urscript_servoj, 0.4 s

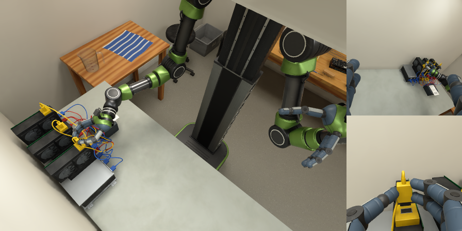R joints 12 6 88 82 -49 9, 720 -256 1148, 100 -8 -6, -7 -100 4, 15, tips 0 -16 144, 12 17 146, -12 16 146. L joints 66 19 137 133 -107 100, 368 352 1466, 81 -50 -29, -40 -85 34, 126, tips 0 75 145, 12 -74 147, -12 -74 147. Torso joints 808. Base. Camera 804 247 1934, -46 -32 -83, -65 76 7
servoj([0.2151, 0.1025, 1.5314, 1.4248, -0.8480, 0.1522]) # right
rq_move(224) # right
set_thumb([0.000, -0.016, 0.144]) # right
set_index([0.012, 0.017, 0.146]) # right
set_middle([-0.012, 0.016, 0.146]) # right
servoj([1.1601, 0.3389, 2.3971, 2.3142, -1.8606, 1.7414]) # left
rq_move(0) # left
set_thumb([0.000, 0.075, 0.145]) # left
set_index([0.012, -0.074, 0.147]) # left
set_middle([-0.012, -0.074, 0.147]) # left
set_torso([0.808])
set_base([0.000, 0.000, 0.0000])

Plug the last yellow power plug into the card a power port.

servoj([0.2172, 0.1010, 1.5227, 1.4240, -0.8472, 0.1382]) # right
rq_move(254) # right
set_thumb([0.000, 0.014, 0.127]) # right
set_index([0.012, -0.011, 0.132]) # right
set_middle([-0.012, -0.014, 0.130]) # right
set_base([0.000, 0.000, -0.0002])
